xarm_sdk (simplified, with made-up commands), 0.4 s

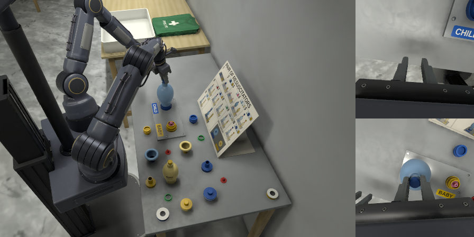R 497 211 923, 20 4 -98, 17 -99 0, 22. L 402 380 832, 0 0 -100, -18 -98 0, 27. Base. Camera 94 -796 1749, 30 63 -72, 90 -44 -1
right.set_servo_cartesian([496.8, 211.1, 922.6, -179.8, -11.7, 9.8])
right.set_gripper_position(170)
left.set_servo_cartesian([401.6, 379.9, 832.0, 179.8, 0.1, -10.1])
left.set_gripper_position(206)
base.move(0.0, 0.0, 0.0)

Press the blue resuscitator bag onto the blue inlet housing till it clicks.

right.set_servo_cartesian([496.5, 210.1, 924.6, -179.8, -11.5, 9.9])
right.set_gripper_position(262)
left.set_servo_cartesian([402.3, 380.1, 831.8, 179.8, 0.0, -10.1])
base.move(0.2, 0.1, 0.0)
